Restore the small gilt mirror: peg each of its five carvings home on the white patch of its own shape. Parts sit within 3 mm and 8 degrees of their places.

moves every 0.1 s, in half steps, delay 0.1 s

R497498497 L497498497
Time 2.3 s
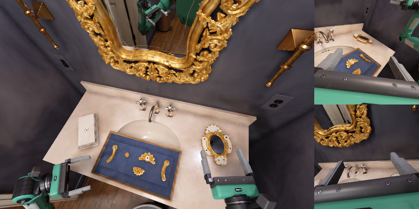C559 R541632276494519598599513503110e598693200 L418663263594522528531487406110e330731216

R497496497 L497496497
R498488496e500490500 L497490497e500492500
R498480496e500484500 L498480499e501482498
R498470496e500474500 L500470497e501474498
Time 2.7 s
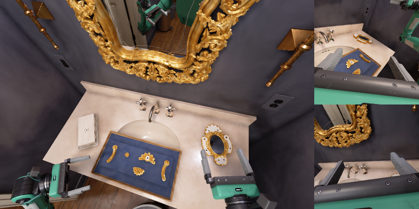C559 R541631276494519598599513503110e598692200 L418662263594522528531486406110e330730216

R498464496e500466500 L498464496e501466498
R497456497e500456500 L498456496e500460500
R497448497e503446497 L497448497e500452503
R497440497e505438494 L497442497e499448507
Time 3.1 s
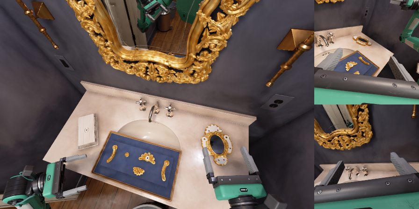C559 R541623276494519598599513503110e598685200 L418654263594522528531487406110e330723216

R498444496e504442495 L497446497e500450506
R498452496e501452498 L497452497e502456501
R498456496e500458500 L498456499e501458498
R497454497e499458502 L500456497e500458497
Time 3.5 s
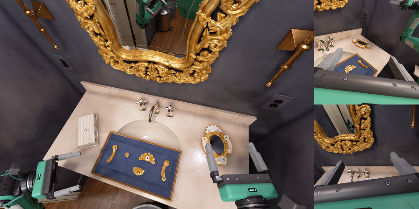C559 R541612276494519598599513503110e599673199 L418643263594522528531487406110e330712217

R497450497e500452500 L498452496e500454500
R498448496e501450498 L498450496e500454500
R498450496e501452498 L497452497e500454500
R498456496e499458502 L497456497e501458498
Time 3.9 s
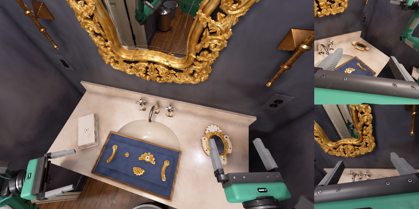C559 R541602276494519598599513503110e599663199 L418633263594522528531487406110e330702217

R497456497e500458500 L497456497e500458500
R497456497e500458500 L498456496e500458500
R498454496e501454498 L498456496e500458500
R498456496e500458500 L497458497e501460498
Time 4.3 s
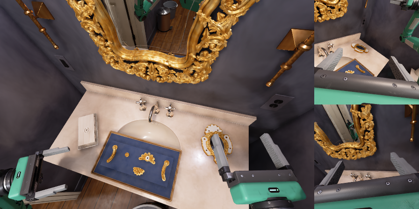C559 R541593276494519598599513503110e599654199 L418624263594522528531487406110e330693217

R498454496e500456500 L497456497e501458498
R497454497e500456500 L497454497e501458498
R497452497e501452498 L498452496e502454501
R498454496e500456500 L498454496e500456500
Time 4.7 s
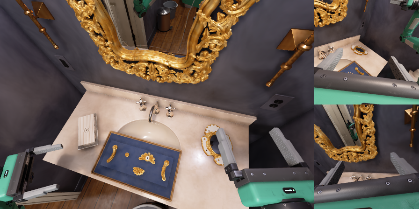C559 R541583276494519598599513503110e599645199 L418614263594522528531486406110e330684217

R498454496e500456500 L498454496e500456500
R498454496e500456500 L497456497e501458498
R498454496e500454500 L497456497e501458498
R498454496e500454500 L497454497e502458501
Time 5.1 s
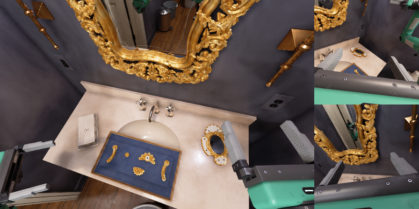C559 R541574276494519598599513503110e599636199 L418605263594522528531487406110e330674217

R497456497e500456500 L498456496e502458501
R497460497e499462502 L498460496e501462498
R497466495e496472505 L497466497e501466493
R497472495e495480503 L497474497e501474493
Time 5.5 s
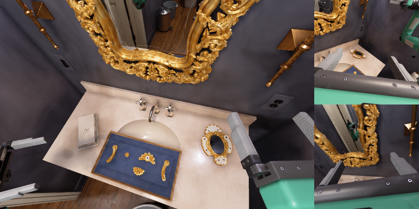C559 R541566276494519598599513503110e598627200 L418596263594522528531486406110e330665217

R497482497e499486502 L497484497e501484496
hold
hold
hold
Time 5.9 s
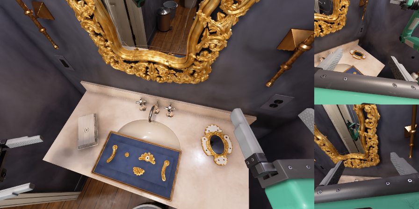C559 R541563276494519598599513503110e598624200 L418594263594522528531486406110e331662216

hold
L498496496
R497500495
R491510498494500500500
R486526504487500502500
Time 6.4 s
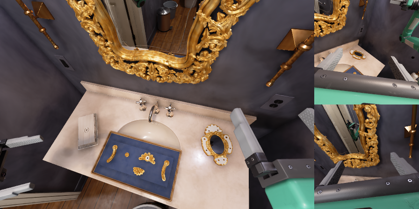C559 R541563276494519598599513503110e598625200 L418594263594522528531486406110e331662216

R478546510480502504500
R468566512473502503497
R461584514468502504500e513454485
R453596515464500505500e516440482
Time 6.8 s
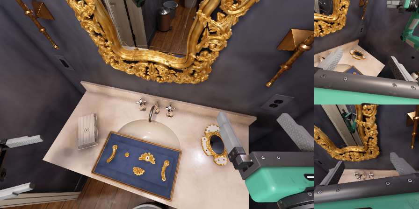C559 R537573279495532595599515500107e600619198 L418594263594522528531486406110e331662216

R453602515464502505500e506458505
R454604510466502505497e487504539
R452604509470502503500e473546564
R450604509472502502500
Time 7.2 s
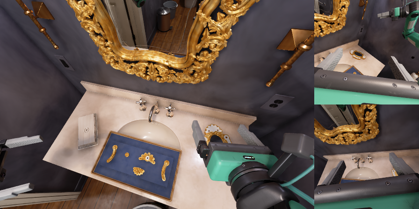C559 R527594282495555584598518495104e600613199 L418594262594522528531487406110e331662216

R449602506473502500500
R448600502476502500497
R448600499480502499500
R448600499483502498500
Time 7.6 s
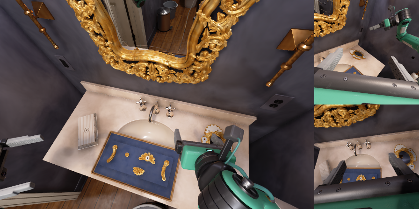C559 R517617284496570571598517490101e593624212 L418594263594522528531486406110e331662216

R448598499484502500500
R448598499487502499497e457564528
R447598496489502498500e455566524
R447598494491504498500
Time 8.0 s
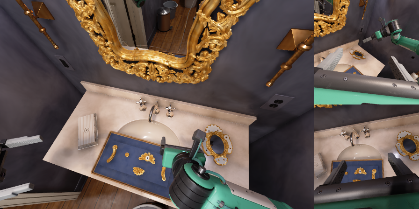C559 R506638284497578563598514487098e585636219 L418594263594522528531487406110e330662216

R448596492494504495500
R448596492497502495500
R447596491498502496500
R447596491501504496500
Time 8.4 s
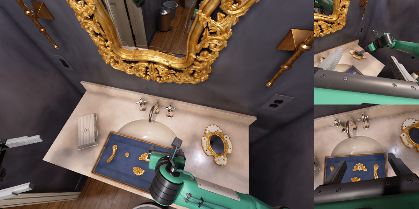C559 R495659283501581559598510484098e576649222 L417594263594522528531486406110e330662216

R448594489502504494500
R447594488502504494500
R447594485505504494500e447560491
R447594485508504494500
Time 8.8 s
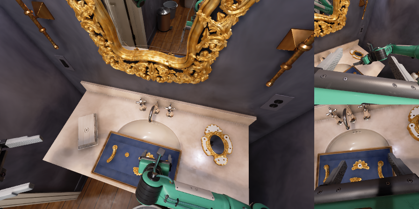C559 R484680282507580560598506481098e566661222 L417594263594522528531487406110e330662216

R448592484511506494500
R448592484511506494500
R448592481514506493500
R448590481515506492500
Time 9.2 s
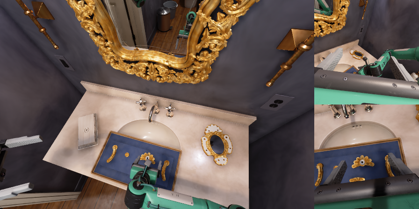C559 R472700279513575565597503477098e555673219 L417594263594522528531487406110e330662216

R450584481515506492500
R455578482515504495500
R462566483514504496500
R471552485512504495500
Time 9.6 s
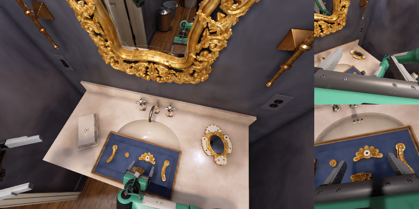C559 R462719275520566572596501474098e543682215 L417594263594522528531486406110e330662216

R478536489508502497500
R484526491505502497500
R494514495
hold
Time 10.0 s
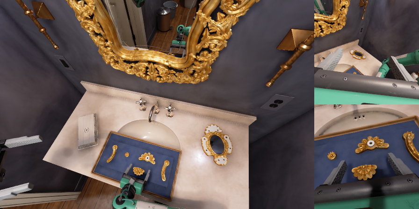C559 R456728273523560576596499471098e535686213 L417594263594522528531487406110e330662216

hold
hold
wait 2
R501496498
R503496497
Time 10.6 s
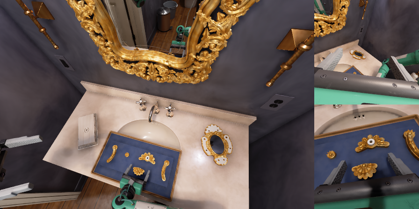C559 R456728273523560576596499471098e535686212 L417594263594521528531486406110e331662216

hold
hold
R498500499
R494504500502498501500
R489508501
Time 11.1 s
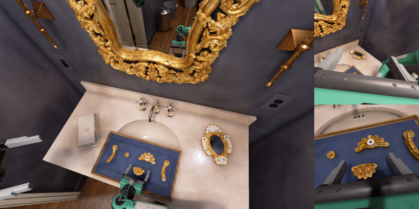C559 R456728272523560576596499471098e535686212 L417594263594521528531486406110e331662216

R487510499
R487510499499498502483
R493514499
R498518499
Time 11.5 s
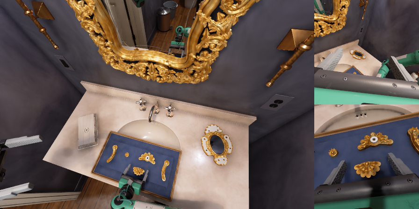C559 R453730273522560577596500472095e533687212 L417594263594521528531486406110e331662216

R501518498
R501514498
R501510498
hold
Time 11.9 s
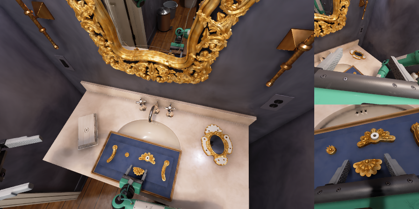C559 R453734273522560577596500473081e532687212 L417594263594521528531486406110e331662216

hold
R500498497502500501460
R501500498502500501460
R501500498500500500460
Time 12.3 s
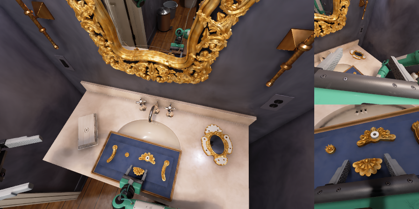C559 R453735273521560577596501473076e532687212 L417594263594521528531486406110e331662216

R501500498500500500490
R501498498500500500490
R501498498500500500490
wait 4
R501486498
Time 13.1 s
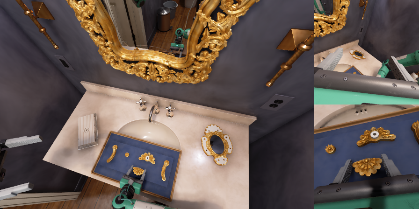C559 R453735273521560577596501473069e532687212 L417594263594521528531486406110e331662216

R504470498
R514452499
R530444502
R561452506501496498500
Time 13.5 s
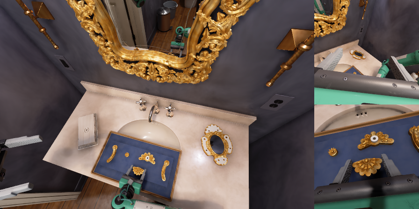C559 R454729273521560577596501473069e534687212 L417594263594521528531486406110e331662216

R590468507501494498500
R605484507500494500500
R608494510502492501500
R607498511502492501500
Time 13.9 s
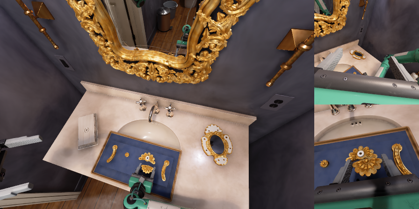C559 R471722275519560578597500476069e551679211 L417594263594521528531486406110e331662216

R606498510500490500500
R604498509500490500500
R604498509500490500500
R604498509500490500500
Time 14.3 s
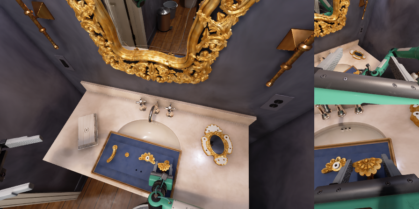C559 R493723278513560579599501483069e572665206 L417594263594521528531486406110e331662216

R604498509500488500500
R604498509500488500500
R604498509501488498500
R604498509501490498500
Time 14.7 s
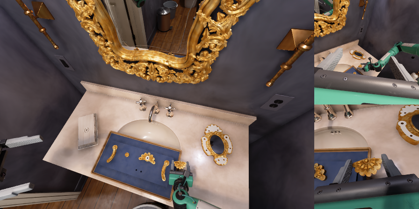C559 R516723280506560580600501491069e588648200 L418594263594522528531487406110e331662216

R603498510500490500500
R603496510500490500500
R606496510500490500500
R604500509500492500500
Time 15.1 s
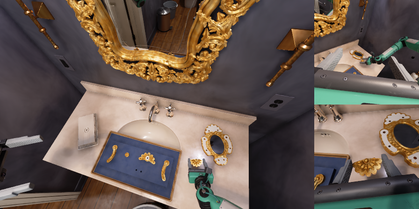C559 R538723283500560580600501499069e597632194 L418594263594522528531486406110e331662216

R603502507500492500500
R595504506500494500500
R587508507500496500500
R571512507
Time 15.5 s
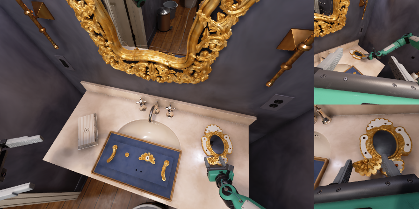C559 R560724285495560580600502504069e601622190 L418594263594522528531487406110e331662216

R556514503501498498500
R538512502
R524510500
R510506498
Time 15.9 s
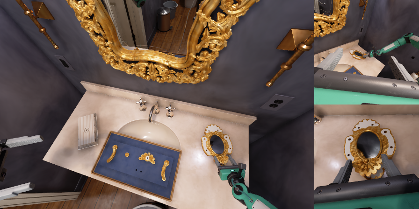C559 R573727287494560580600502506069e601621188 L418594263594522528531487406110e331662216

hold
R498496499
hold
hold
hold
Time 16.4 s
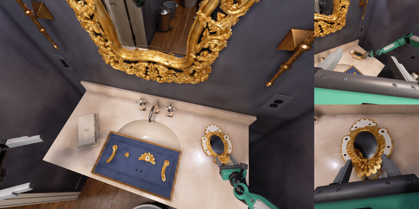C559 R574728287494560580600501506069e601622188 L418594263594522528531486406110e330662216

R497496497
R496496499
R496496499
hold
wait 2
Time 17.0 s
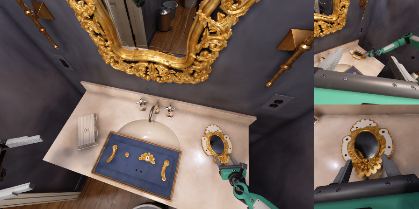C559 R574728287494560580600501506069e601622189 L418594263594522528531486406110e330662216

R498508496498500499500
R498518496
R498520496e494516510
R500516497
R501514498
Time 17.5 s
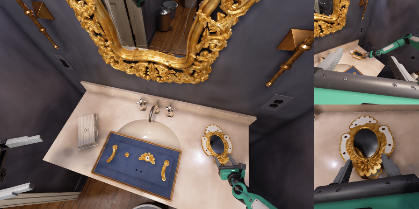C559 R574731287495560580600501506069e601624189 L418594263594522528531487406110e331662216

R498518496498500499500
R498520496
R498526496497500500500
R500532494496500499500
